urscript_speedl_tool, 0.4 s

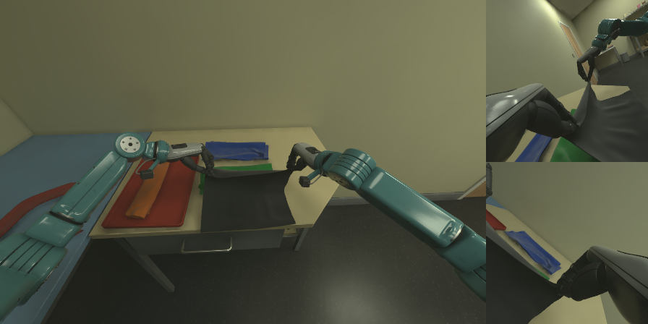R 158 397 431, -20 92 34, -16 -38 91, 0, tips 14 39 125, 21 49 125, 4 48 126. L -108 393 408, 49 87 1, -74 42 -52, 0, tips 13 -41 125, 19 -49 125, 4 -50 126. Base. Head 0 41. Camera 1325, 0 66 75, 100 0 0

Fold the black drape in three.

speedl(in_tool([0.014, 0.003, 0.023, 0.00, 0.00, 0.00]), a=5) # right
rq_move(255) # right
set_thumb([0.000, 0.000, 0.000]) # right
set_index([0.000, 0.000, 0.000]) # right
set_middle([0.000, 0.000, 0.000]) # right
speedl(in_tool([-0.006, 0.026, 0.015, 0.00, -0.01, 0.01]), a=5) # left
rq_move(255) # left
set_thumb([0.000, 0.000, 0.000]) # left
set_index([0.000, 0.000, 0.000]) # left
set_middle([0.000, 0.000, 0.000]) # left
set_base([0.000, 0.000, 0.000])
set_head([0.00, 0.00])
